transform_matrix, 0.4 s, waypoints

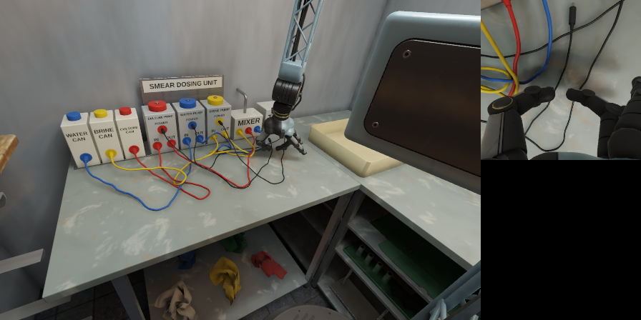R 606 -287 838, 16 -16 -97, -60 -80 3, 18, tips 0 -22 158, 30 124 157, 0 19 160, -30 125 157. Camera 119 391 1332, 59 -58 -56, -67 -74 7
matrix: 0.781 -0.604 0.158 0.606 -0.584 -0.796 -0.157 -0.287 0.220 0.030 -0.975 0.838; gripper: 0.018; thumb: 0.000 -0.022 0.158; index: 0.030 0.124 0.157; middle: 0.000 0.019 0.160; ring: -0.030 0.125 0.157

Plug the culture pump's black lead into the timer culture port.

matrix: 0.779 -0.612 0.137 0.608 -0.597 -0.790 -0.139 -0.281 0.193 0.026 -0.981 0.802; gripper: 0.019; thumb: 0.000 -0.022 0.157
